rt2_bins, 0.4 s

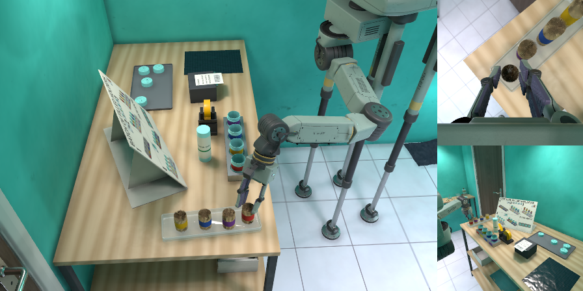R 748 410 85, 36 23 -90, 54 -84 0, 36. Base. Camera 1075 1052 1031, -25 -67 -70, -93 36 -2

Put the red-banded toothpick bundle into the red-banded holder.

0 129 109 166 128 128 125 198 128 128 128
